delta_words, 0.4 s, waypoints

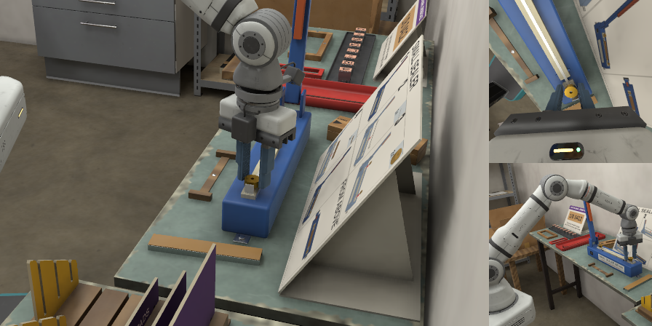R 34 507 900, 0 100 0, 81 1 -58, 30. Base. Camera 592, 2 47 88, 100 -4 0

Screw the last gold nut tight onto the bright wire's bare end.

R left 4 up 1 away 1 ccw 58 tipright 1 B500500500
